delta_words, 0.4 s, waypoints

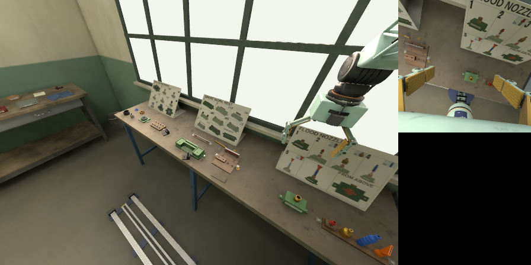R 486 438 422, 0 100 0, 87 0 -49, 176. Base. Camera 728, 0 63 78, 100 0 0

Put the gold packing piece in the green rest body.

R left 1 tipaway 0 open 1 B508558627
